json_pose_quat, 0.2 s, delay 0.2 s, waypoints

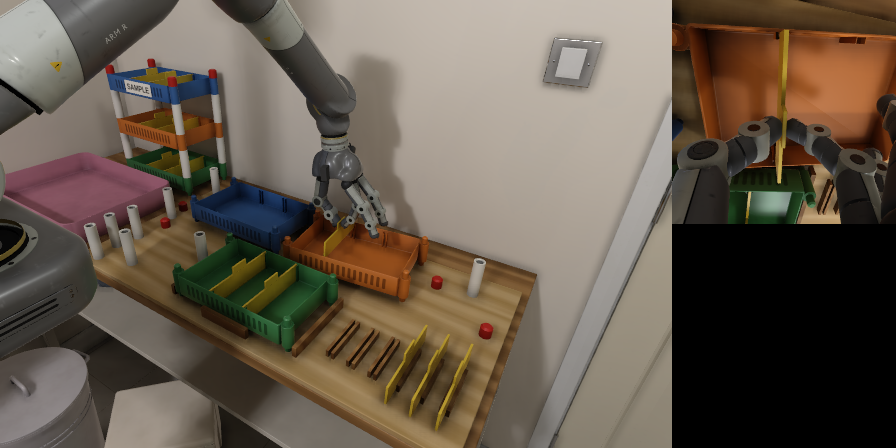R 699 -123 932, 2 -11 -99, 12 -99 11, 0, tips 0 -13 176, 30 95 176, 0 10 178, -30 95 176. Camera -60 -571 1422, 74 45 -50, 53 -85 3
{"arm": {"position": [0.699, -0.123, 0.932], "rotation": [0.056, 0.997, 0.059, 0.006], "gripper": 0.000, "thumb": [0.000, -0.013, 0.176], "index": [0.030, 0.095, 0.176], "middle": [0.000, 0.010, 0.178], "ring": [-0.030, 0.095, 0.176]}}

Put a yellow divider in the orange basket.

{"arm": {"position": [0.697, -0.123, 0.908], "thumb": [0.000, -0.008, 0.174], "index": [0.030, 0.094, 0.176], "middle": [0.000, 0.002, 0.174], "ring": [-0.030, 0.095, 0.175]}}
